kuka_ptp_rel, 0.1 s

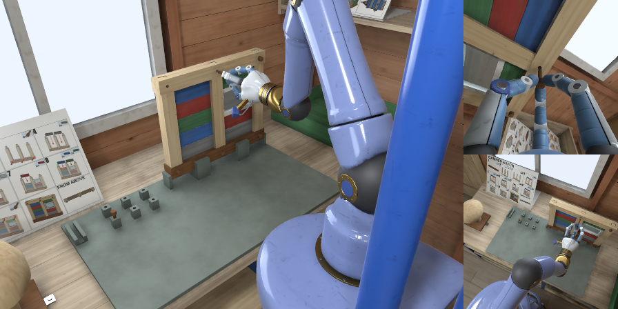R joints 14 32 -13 129 -27 -77 15, 626 -152 1127, 100 1 3, -3 0 100, 9, tips 0 -13 146, 10 6 146, -12 6 146. Torso joints 580. Base. Camera -208 498 1519, 67 -52 -53, -63 -78 -3

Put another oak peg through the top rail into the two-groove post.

PTP_REL {A1 -0.02, A2 0.15, A3 0.05, A4 -0.60, A5 0.04, A6 0.42, A7 0.19}
GRIP(0.0)
